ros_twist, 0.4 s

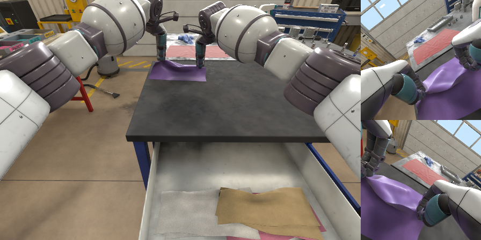R 1092 -98 905, 0 1 -100, 100 -2 0, 0, tips 21 51 151, 29 68 154, 6 70 153. L 1085 90 945, -1 0 -100, -100 2 1, 0, tips 22 -51 153, 29 -65 155, 7 -57 152. Base. Head 0 40. Camera 264 0 1235, 77 0 -64, 0 -100 0

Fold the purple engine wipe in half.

right_twist: {linear: {x: 0.000, y: 0.000, z: 0.000}, angular: {x: 0.00, y: 0.00, z: 0.00}}
right_gripper: {position: 0.000}
right_thumb: {thumb_x: 0.000, thumb_y: 0.000, thumb_z: 0.000}
right_index: {index_x: 0.000, index_y: 0.000, index_z: 0.000}
right_middle: {middle_x: 0.000, middle_y: -0.002, middle_z: 0.000}
left_twist: {linear: {x: 0.000, y: 0.000, z: 0.000}, angular: {x: 0.00, y: 0.00, z: 0.00}}
left_gripper: {position: 0.000}
left_thumb: {thumb_x: 0.000, thumb_y: 0.000, thumb_z: 0.000}
left_index: {index_x: 0.000, index_y: 0.000, index_z: 0.000}
left_middle: {middle_x: 0.000, middle_y: 0.000, middle_z: 0.000}
cmd_vel: {linear: {x: 0.000, y: 0.000}, angular: {z: 0.000}}
head: {pan: 0.00, tilt: 0.00}
